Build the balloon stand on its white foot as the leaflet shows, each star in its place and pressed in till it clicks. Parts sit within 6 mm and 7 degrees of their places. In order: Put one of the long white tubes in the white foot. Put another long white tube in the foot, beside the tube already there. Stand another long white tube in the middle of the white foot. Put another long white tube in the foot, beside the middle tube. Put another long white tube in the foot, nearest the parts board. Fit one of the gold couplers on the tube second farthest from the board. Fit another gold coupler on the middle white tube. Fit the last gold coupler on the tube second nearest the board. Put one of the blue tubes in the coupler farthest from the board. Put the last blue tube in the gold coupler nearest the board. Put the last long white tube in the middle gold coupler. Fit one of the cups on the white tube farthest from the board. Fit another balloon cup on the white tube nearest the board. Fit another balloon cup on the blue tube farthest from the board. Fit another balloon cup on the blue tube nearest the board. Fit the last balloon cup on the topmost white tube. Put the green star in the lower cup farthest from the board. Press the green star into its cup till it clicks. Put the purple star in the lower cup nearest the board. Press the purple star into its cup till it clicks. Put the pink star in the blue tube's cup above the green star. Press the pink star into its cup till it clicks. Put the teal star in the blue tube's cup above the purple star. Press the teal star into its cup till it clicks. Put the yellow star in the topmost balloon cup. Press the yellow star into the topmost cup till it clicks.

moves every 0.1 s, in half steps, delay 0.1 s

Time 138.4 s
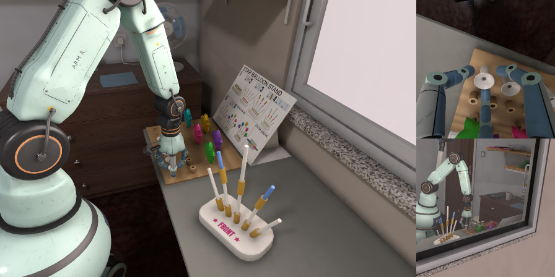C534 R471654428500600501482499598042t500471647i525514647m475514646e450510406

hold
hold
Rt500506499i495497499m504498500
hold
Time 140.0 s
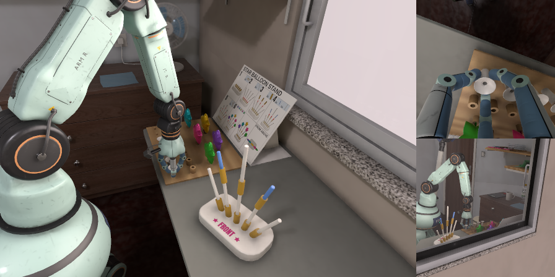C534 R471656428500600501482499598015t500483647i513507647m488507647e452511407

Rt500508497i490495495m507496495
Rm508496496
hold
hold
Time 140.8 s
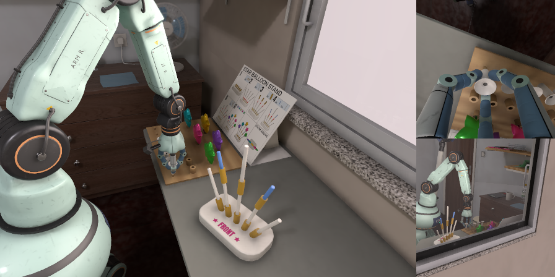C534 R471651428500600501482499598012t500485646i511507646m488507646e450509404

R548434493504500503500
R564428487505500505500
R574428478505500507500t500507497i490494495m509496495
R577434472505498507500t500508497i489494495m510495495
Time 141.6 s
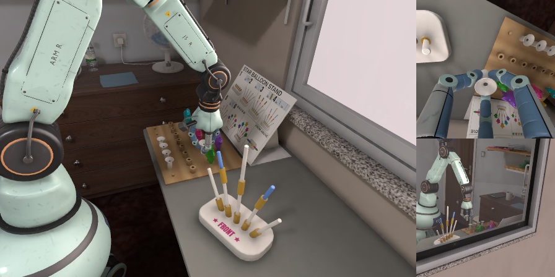C534 R500622418492599510482489598012t500486646i511507647m488507646e448499386

R576450446509500507500
R575452440509498507500
R574456436509498507500
R573460429509500509500
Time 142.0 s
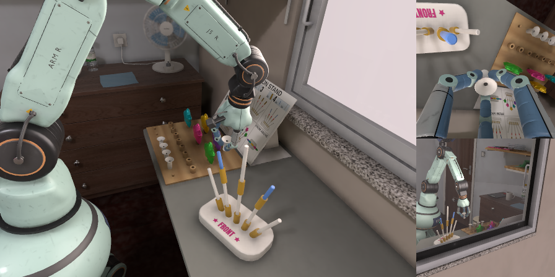C534 R517610406486598517482481596012t500486646i511507647m488507646e454500380

R569466425507500509500
R568470421507498507500
R564474416509498507500
R558480415509500507500
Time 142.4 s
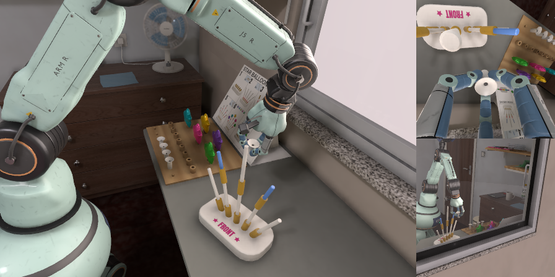C534 R532603389480595523482473595012t500486646i511507647m488507646e464505373

R555486411507500507500
R552492406507500507500i488494493m511495495
R546502402507500507500
R540512401507500507500
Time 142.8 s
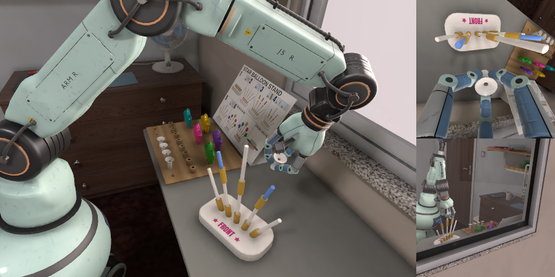C534 R543600370474592529484466593012t500486646i511507647m488507646e476514362

R532524405507500505500
R523536412505500505500
R509546435503500505500
R498552459
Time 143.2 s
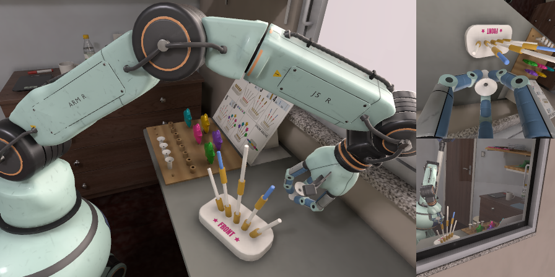C534 R549606350470589533486461591012t500486646i511507646m488507646e486526350

R492548485502500500500
R488542500
R492524503
R498508502
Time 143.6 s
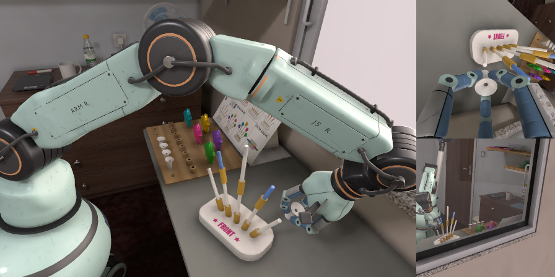C534 R547616347469588535486460590012t500486646i511507646m488507646e488531347

hold
hold
R498504502501498504500
R495510503503498507500
R496512501503498507500
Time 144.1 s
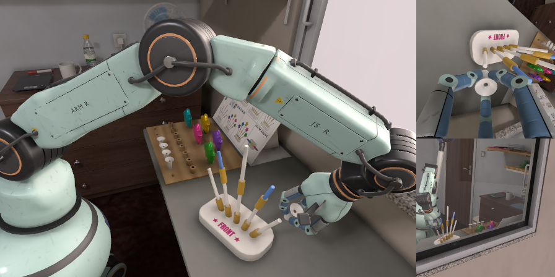C534 R547616347468588535486459590012t500486646i511507646m488507646e489531347

R496512501503498507500
R495512503503498507500
R495514505
R495512503
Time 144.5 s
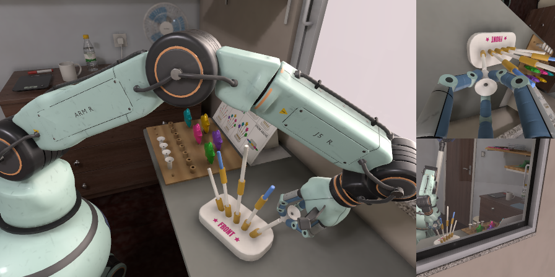C534 R546619347463586536486457589012t500486646i511507646m488507646e490535346

R495508503
R495508503
R497508504
R497508504
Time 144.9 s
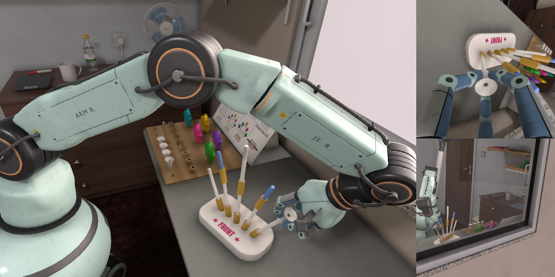C534 R545621348463585536487456589012t500486646i510507646m488507646e491535346

R497508504
hold
R500502500
hold
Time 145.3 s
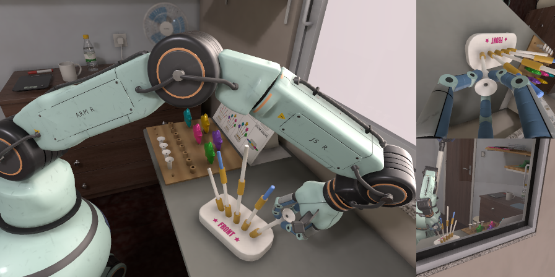C534 R545622349463585536487456589012t500486646i510507646m488507646e491535347

hold
R497506504
R495514505
R495516507
R495514505t499506497i491496496m509497496
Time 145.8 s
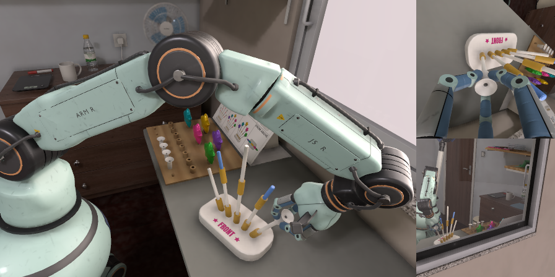C534 R544624349463585536487456589012t500486646i510507646m488507646e491535347

Rt500502499i497499499m503499499
Rt500499500i501500500m499500500
R500502500t500496500i503501500m497501500
Rt500495500i504502499m496502500
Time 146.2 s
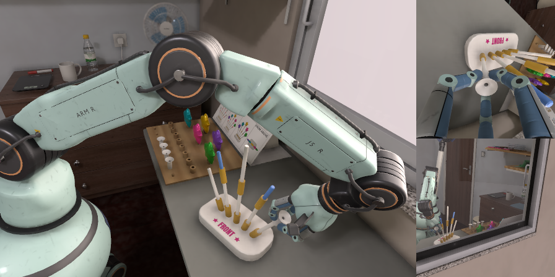C534 R544626350463585536487456589014t500485646i512508647m486508647e491535347

Rt500485500i514508499m488507499
Rt500488500i512506500m490506500
Rt500493500
hold
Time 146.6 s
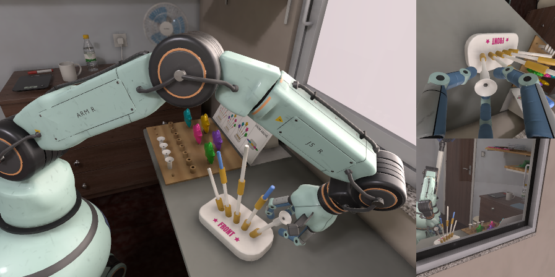C534 R544626350463585536487456589039t500471646i523514646m477514646e491535348

hold
hold
hold
R507482493
R516462484
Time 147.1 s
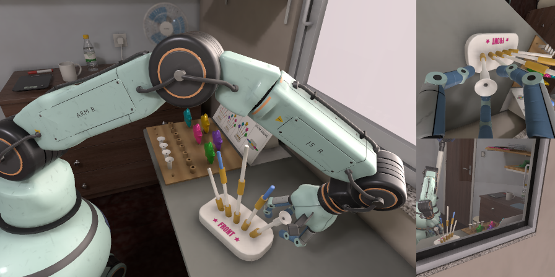C534 R544626350463585536487456589042t500471646i525515647m475514647e491535348

R523446479
R525436483498500500500
R522432499496500497500
R516436518496500497500
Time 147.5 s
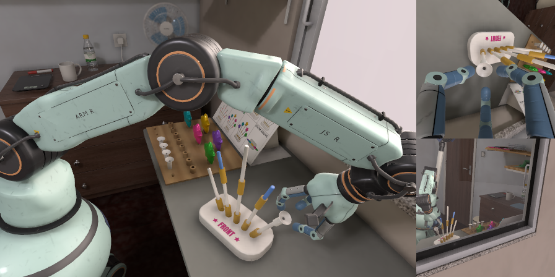C534 R549611347464586535486458590042t500471646i525515647m475514647e491535346

R501444547497500495500
R488456569497500495500
R476468587495500495500
R466482596493502493500
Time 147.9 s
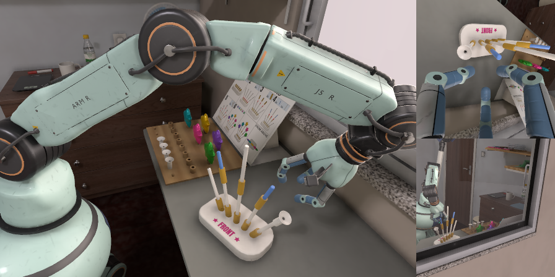C534 R548602358466588533485461591042t500471646i525515647m475514647e487528351

R458492599493502493500
R450500594491500493500
R444506593491500491500
R443510591491500491500
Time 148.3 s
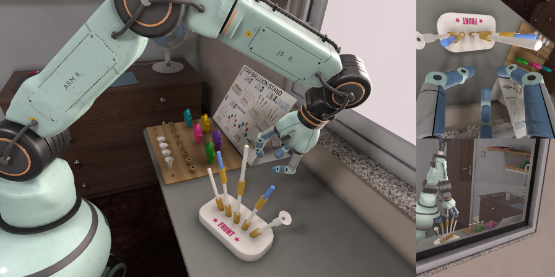C534 R539601379472592527484467593042t500471646i525515647m475514647e476515364

R439516588491502491500
R437520586491502491500
R434524582491500491500
R430526579491500491500
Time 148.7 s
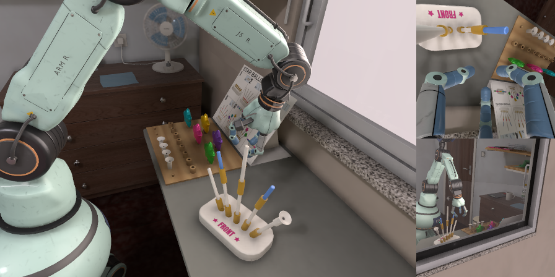C534 R523606400480596520482476595042t500471646i525515647m475514647e461503376

R429530575491502491500
R427532572491502493500
R423536570491500493500
R422538566491500491500
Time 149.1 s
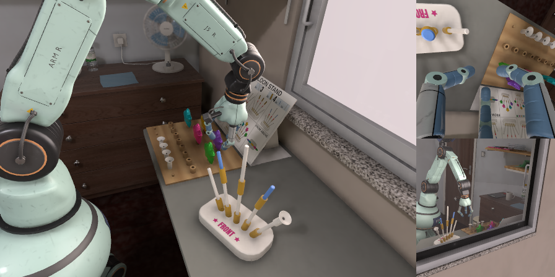C534 R509612414486598514482483597042t500471646i525515647m475514647e453500381

R423540562491502491500
R419544557491502491500
R418546553493500493500
R418548549493500493500
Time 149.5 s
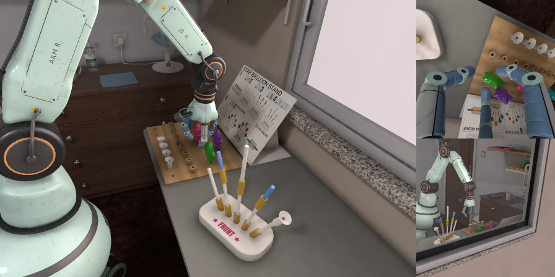C534 R492622427493600507482492598042t500471646i525515647m475514647e445498388

R419554545493500493500
R419558541495500495500
R429558530497502495500
R438558522497502495500
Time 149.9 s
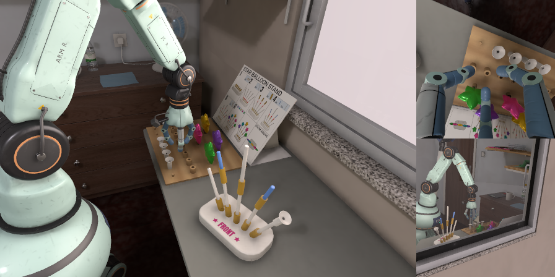C534 R475634437498600502482497598042t500471646i525515647m475514647e442500396

R458552514
R477540507498500500500
R490524503
hold
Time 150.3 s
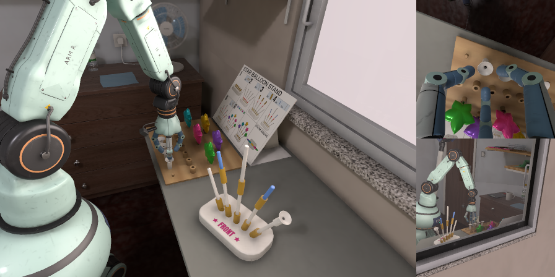C534 R466644439500600500482500598042t500471646i525515647m475514647e443505405

hold
hold
R502514500
R502528500502500498500
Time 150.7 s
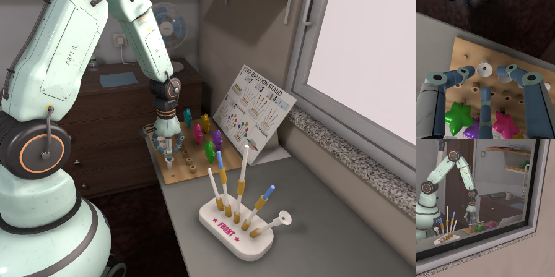C534 R466644439500600500482500598042t500471646i525515647m475514647e443505405

R502540500
R500544500
R500540500
R500528500
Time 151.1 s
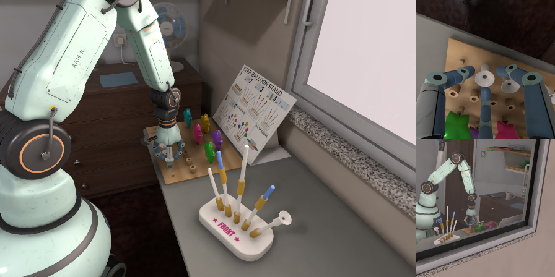C534 R467653439500600501482499598042t500471646i525515647m475514647e446510409

R500516500
hold
hold
Rt500505500i496498500m504497500
hold
